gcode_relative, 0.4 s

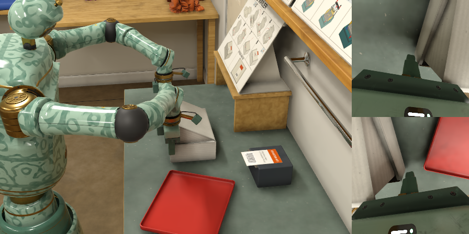R 512 -109 67, 1 9 -100, -5 -100 -9, 0. L 533 174 68, 1 -8 -100, -5 -100 8, 0. Base. Camera 350 -1390 933, 12 86 -50, 99 -15 -3

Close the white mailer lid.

T1 G91 G1 X-6.6 Y0.1 Z-14.5
T2 G91 G1 X-6.7 Y0.1 Z-14.7
